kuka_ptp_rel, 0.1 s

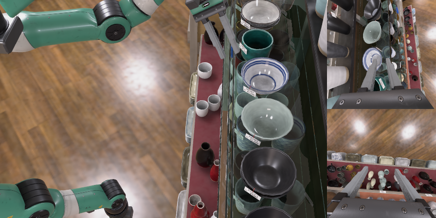R joints -39 30 25 0 -55 39, 274 25 982, 0 0 -100, 0 100 0, 80. L joints 25 71 60 -140 109 -99, 561 303 1505, 46 -45 -76, -87 -6 -49, 26. Torso joints 637. Base. Camera 525 -403 2184, -12 60 -79, 99 12 -6

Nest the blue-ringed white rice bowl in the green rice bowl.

R: PTP_REL {A1 -0.01, A2 0.03, A3 -0.08, A4 0.01, A5 0.04, A6 0.01}
L: PTP_REL {A1 -1.26, A2 0.95, A3 -1.49, A4 -3.43, A5 -0.12, A6 -2.37}
